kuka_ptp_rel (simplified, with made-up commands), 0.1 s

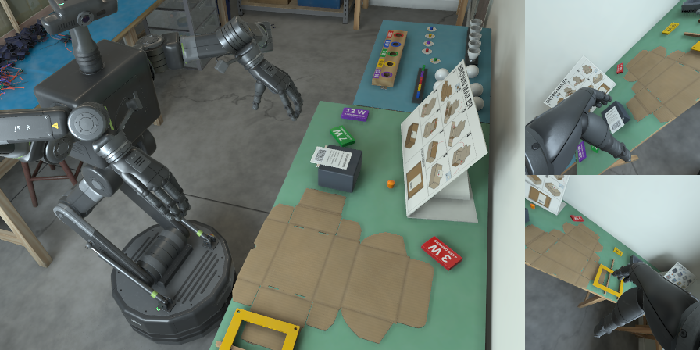R joints -5 132 27 119 106 -54 50, 427 -265 1133, 0 0 -100, 100 0 0, 96, tips 15 -12 123, 21 106 124, 4 106 125, -13 107 122, -28 104 102. L joints 93 36 -59 109 63 -105 61, 494 138 1102, 0 0 -100, -100 0 0, 96, tips 15 12 123, 21 -106 124, 4 -106 125, -13 -107 122, -28 -104 102. Torso joints 260. Base. Camera 968 -704 1825, -38 60 -70, 88 46 -9

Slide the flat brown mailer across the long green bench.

SET_base({forward 22.2, left -16.5, turn_left 1.41})
